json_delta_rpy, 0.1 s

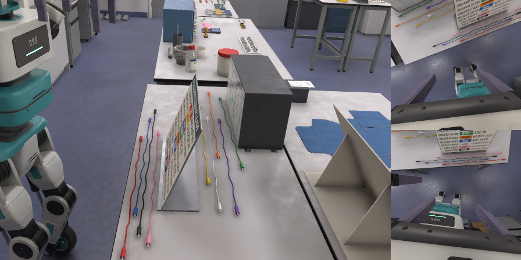R 288 -88 1348, 1 0 -100, 0 -100 0, 128. L 344 135 1269, 0 0 -100, 0 -100 0, 128. Base. Camera 864 -1113 1593, -12 87 -48, 98 17 5

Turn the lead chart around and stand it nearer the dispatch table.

{"base": {"forward": 19.2, "left": 0.0, "turn_left": 0.7}}
